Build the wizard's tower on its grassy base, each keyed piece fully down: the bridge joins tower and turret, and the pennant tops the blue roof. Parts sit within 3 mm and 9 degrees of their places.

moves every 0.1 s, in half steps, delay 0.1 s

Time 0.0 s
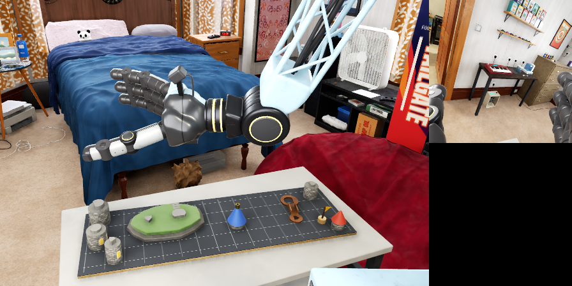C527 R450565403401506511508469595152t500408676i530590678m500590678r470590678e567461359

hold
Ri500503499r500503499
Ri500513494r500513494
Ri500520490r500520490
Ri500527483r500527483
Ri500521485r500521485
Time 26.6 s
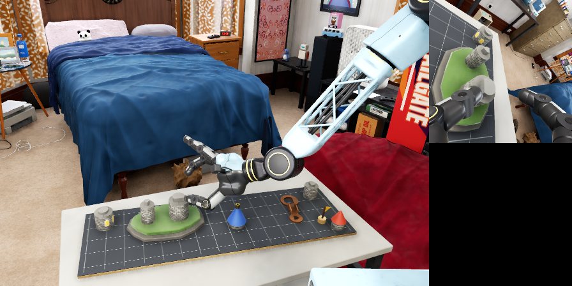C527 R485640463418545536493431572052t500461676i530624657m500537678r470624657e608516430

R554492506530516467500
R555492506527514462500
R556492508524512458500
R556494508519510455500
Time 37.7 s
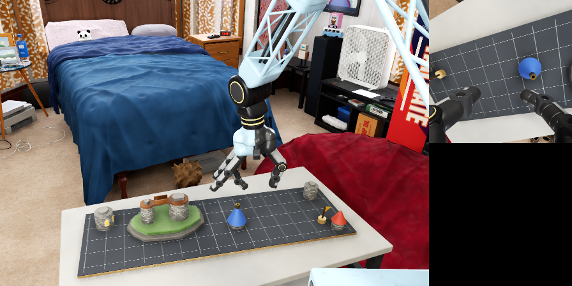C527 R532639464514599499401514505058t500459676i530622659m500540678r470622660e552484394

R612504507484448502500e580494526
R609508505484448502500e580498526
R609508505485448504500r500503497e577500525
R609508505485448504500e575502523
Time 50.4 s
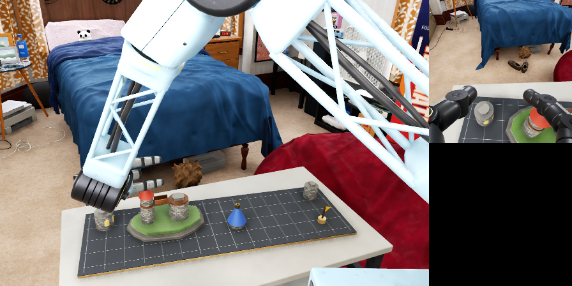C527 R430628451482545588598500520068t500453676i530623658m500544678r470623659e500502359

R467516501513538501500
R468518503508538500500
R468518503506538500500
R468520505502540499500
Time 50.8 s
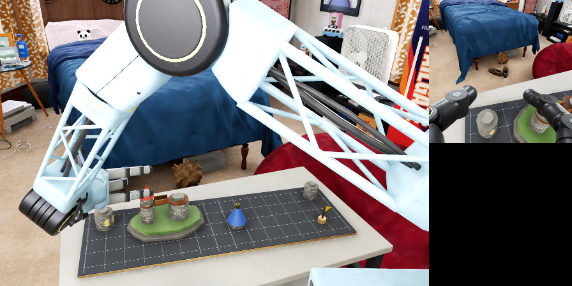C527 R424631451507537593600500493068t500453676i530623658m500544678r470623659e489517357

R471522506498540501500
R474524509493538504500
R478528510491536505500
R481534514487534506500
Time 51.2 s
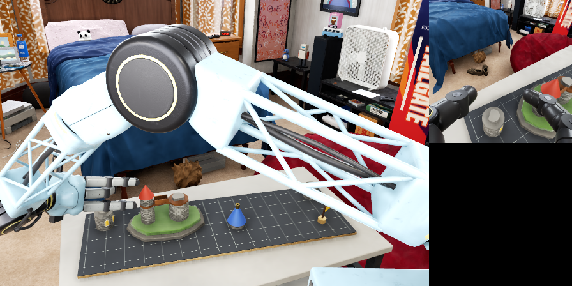C527 R418635452533539586593500464068t500453676i530623658m500544678r470623659e481537362

R483542515486532508500
R490544517489524507500
R500546515493514506500
R502532508497506503500
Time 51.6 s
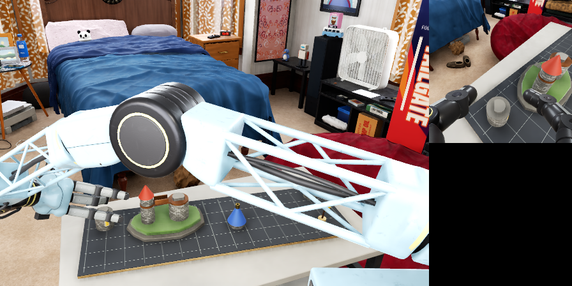C527 R415644455550548572582500443068t500453676i530623658m500544678r470623659e478558369

hold
hold
hold
R506522507
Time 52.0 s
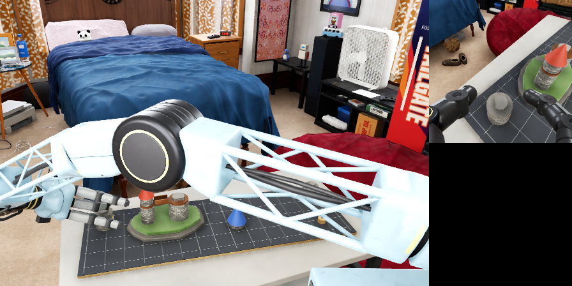C527 R416648456551550570581500441068t500453676i530623658m500544678r470623659e478563371

R512546513
R512570513
R506572509
R504560501e495550497
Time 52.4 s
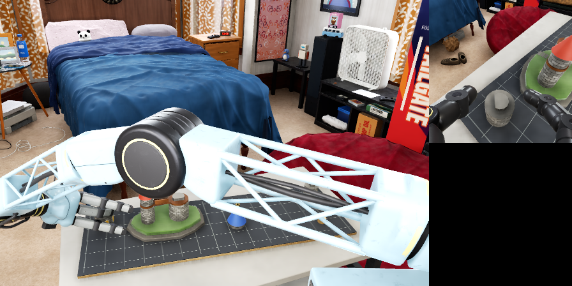C527 R417656458551550570581500441068t500453676i530623658m500544678r470623659e478569372

R502538501e494528493
R500516500
hold
hold
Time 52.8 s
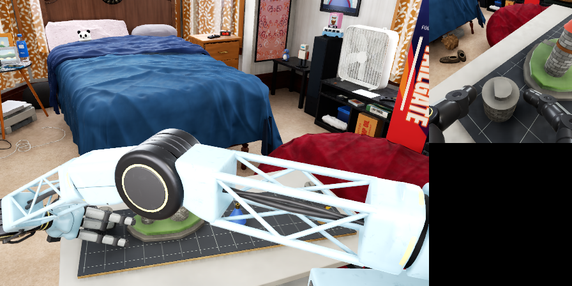C527 R418665458551550570581500441068t500453676i530623658m500544678r470623659e477576372

hold
R502498499
hold
Rt500503500m500496500r500502498
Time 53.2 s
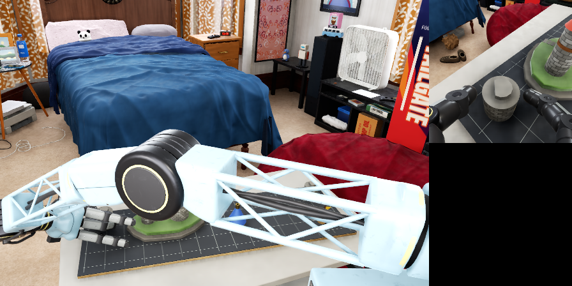C527 R418666458551550570581500441068t500453676i530623658m500544678r470623659e478576372

Rt500507500m500493500
Rt500510500m500490500
Rt500512500m500494500
Rt500505500m500494500
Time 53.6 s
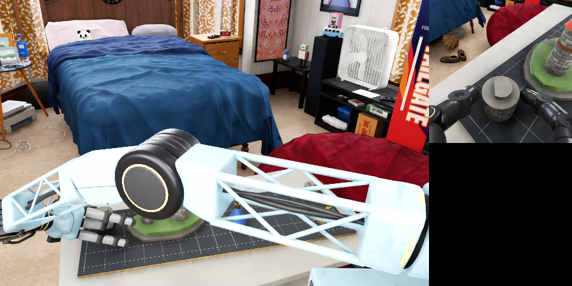C527 R418666458551550570581500441056t500459676i530623658m500538679r470622659e478576372

Rt500501500m500495500
Rt500502499i500501499m500494498r500502498
Rt500505499i500498502m500490497r500499501
Rt500508498i500493505m500488496r500495504
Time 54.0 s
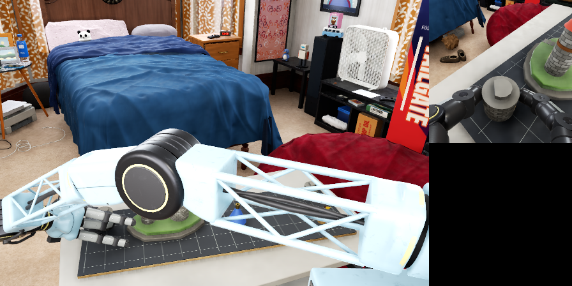C527 R418666458551550570581500441048t500463676i530623659m500534678r470621660e478576372

Ri500491507r500492506
R499492496t500509498i500491507r500491507
R495478491i500496503r500492506
R494452487500498500500i500498501m500488498r500492505
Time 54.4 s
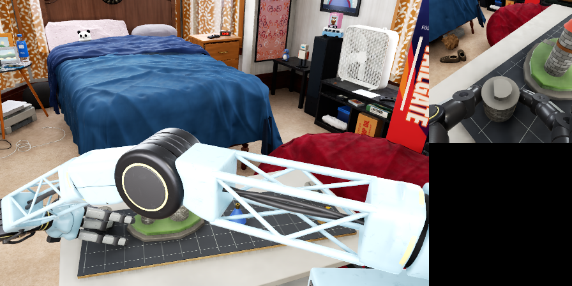C527 R418665457551550570581500441047t500464676i530610669m500533678r470613667e477576372

R496424486500492500500r500497502
R500408485500488500500r500497502
R509414487500484500500i500496502m500488497r500496502
R514426490500480500500i500495503r500497502
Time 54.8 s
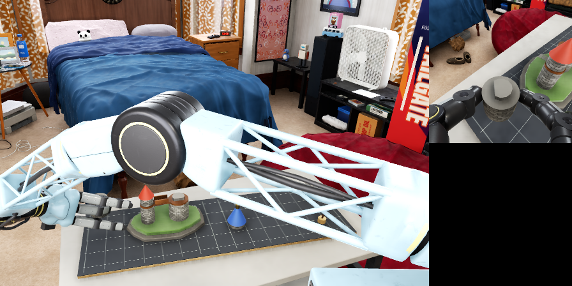C527 R417650455546550574585500447047t500464676i530608670m500534678r470607671e478559370

R519430493500476500500i500494503r500498501
R525434493498472501500i500495503r500497501e535376478
R529440494498470501500i500496502r500498501e542380478
R532446495500466500500i500496502r500497501
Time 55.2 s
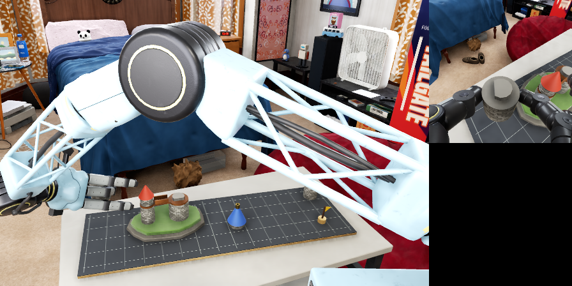C527 R421636454531550581593500464047t500464676i530601674m500534678r470602673e484534367

R535450499500462500500r500496502
R539456500498462501500
R540462502498462501500i500498501r500496502
R540468503500462500500
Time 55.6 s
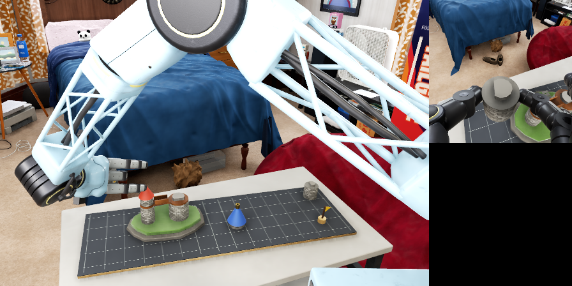C527 R427626453507550587600500491046t500464676i530598675m500534678r470599675e495511363

R541472505499462498500
R541474507498462499500
R541478507498462501500
R539482506498462501500
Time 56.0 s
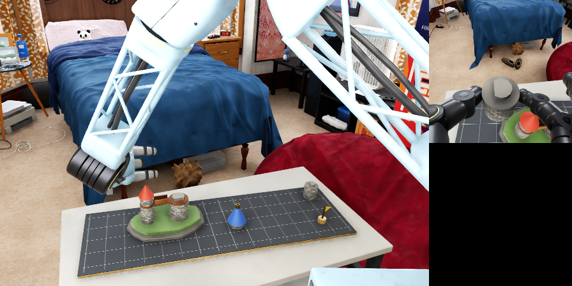C527 R435620454483550585598500520046t500464676i530597676m500534678r470596676e507496362

R539486506500464500500
R538486508500464500500
R536488511498466501500
R534490511498466501500
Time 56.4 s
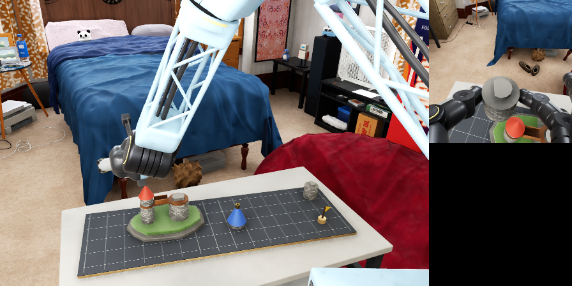C527 R442618455462550578589499545046t500464676i530597676m500534678r470596676e519486366

R534492509501466502500
R534494511501464502500
R532496512499466502500
R531498514498466501500
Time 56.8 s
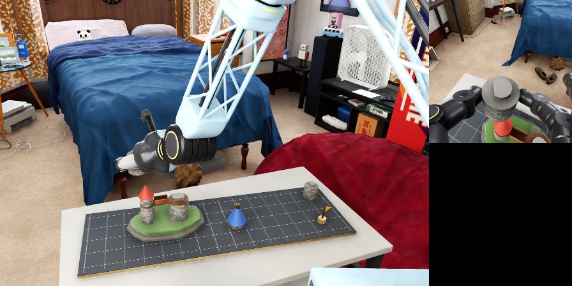C527 R449616457444550566576499565046t500464676i530597676m500534678r470596676e533482376

R528498513498466501500
R530498512501468502500e572502557
R531498514501468502500e572508557
R528502513499466502500e575512562
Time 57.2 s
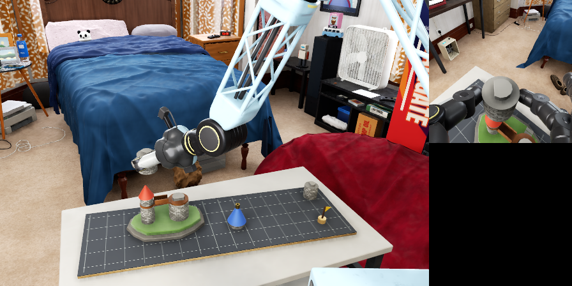C527 R455617458431550552559499580046t500464676i530597676m500534678r470596676e547481387

R529502517499466502500
R531506516499468502500
R529508515499468502500
R527508515499466502500
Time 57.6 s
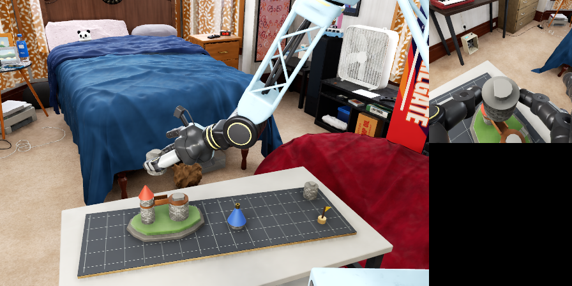C527 R462618460421551534540499592047t500464676i530597676m500534678r470596676e562483399

R528512517499466502500e570536560
R528514517501468504500e549536549
R525520516501468504500e521534538
R528526519499464502500e506538538
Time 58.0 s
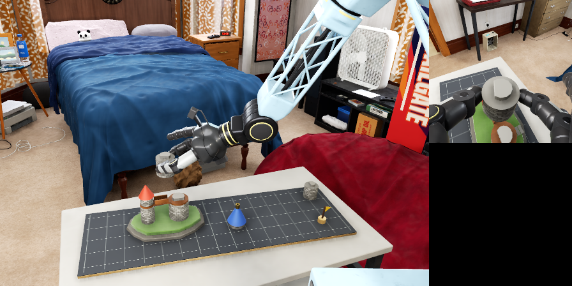C527 R468621462415550516517499598046t500464676i530597676m500534678r470596676e575490410

R532542518498462501500
R534564518498462501500
R527572515499470502500
R515560510500482500500
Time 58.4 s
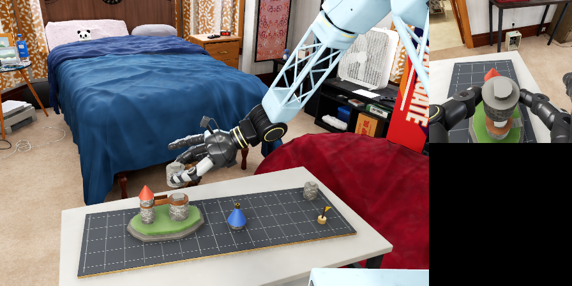C527 R475632465414550492491500600046t500464676i530597676m500534678r470596676e576499419

R505536503500494500500
R500514500
hold
R500498500
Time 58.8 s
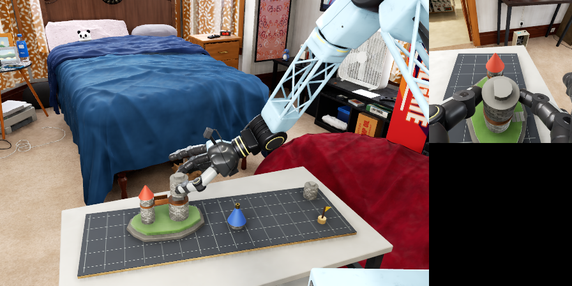C527 R476639465414550488486500599046t500464676i530597676m500534678r470596676e575508425

hold
hold
R498504499
R495510495502498499500
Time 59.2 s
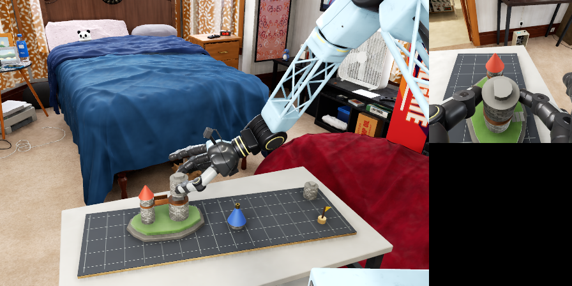C527 R476639465414550488486500599046t500464676i530597676m500534678r470596676e575507425

R495512495
R498512499
R500512500
R502512501
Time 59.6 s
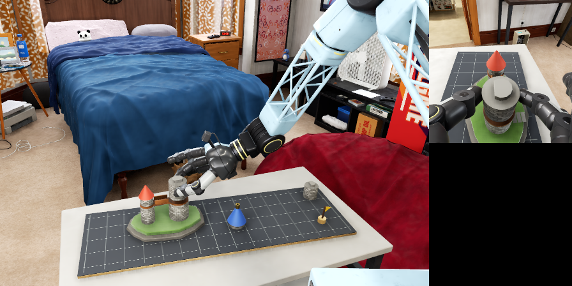C527 R475642465415550488485499599046t500464676i530597676m500534678r470596676e575509426

R502512499
R502510499
hold
R500502500
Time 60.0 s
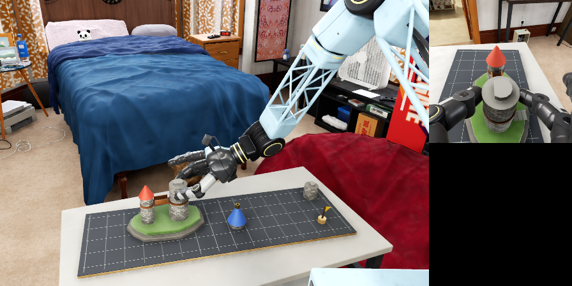C527 R475644465414550488485499599046t500464676i530597676m500534678r470596676e574511427

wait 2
R500500500t500506499i500499500m500491498r500499500
Rt500502500i500499500m500497500
R500498500t500499500i500501500m500501500r500501500
Ri500501500r500501500
R500496500t500499500
R502494499t500499500m500501500
R506488500t500497500m500503500
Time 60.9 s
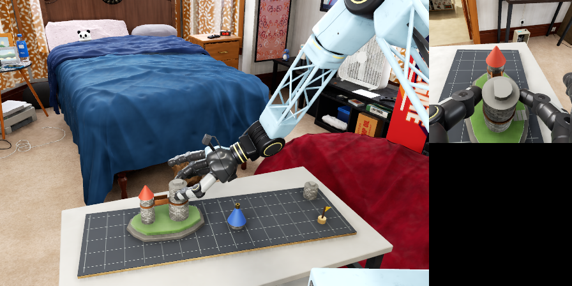C527 R475644465415550488486499599050t500462676i530597676m500535678r470597676e574511427

R519484503500502500500t500493500i500509495m500508500r500509495
R551484511500514500500i500515491r500516491
R582488521499528498500i500520487m500504500r500520487
R598494525499534496500t500498500i500515489r500517488e566464482
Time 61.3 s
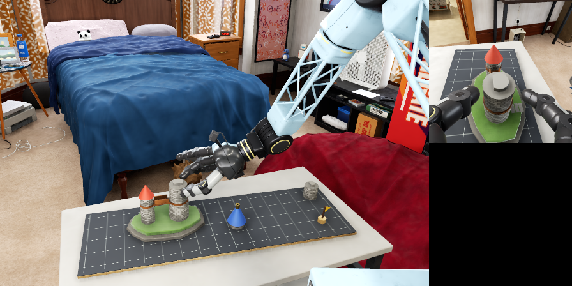C527 R482641466414551494492499600062t500457676i530608670m500542678r470608670e578507425

R598496525501536496500i500512490r500511491
R596500524501538496500i500508494r500507494
R596502524498538494500r500503497
R596502524498538494500i500503498r500505496
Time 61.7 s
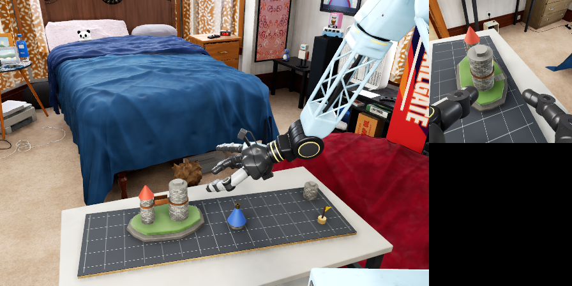C527 R503640472417553517519499598063t500456676i530623658m500542678r470620661e590500421

R594502526499536496500
R594502526499536496500
R594504526496538495500
R592506525496538495500
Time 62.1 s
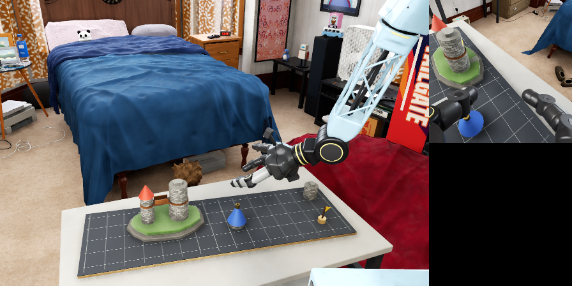C527 R523641478426556537545500589064t500456676i530625657m500542678r470624657e597495417

R590504527499538496500e502482483
R591504529499538496500e496484486
R590504527497538497500e497486488
R591504529497538497500
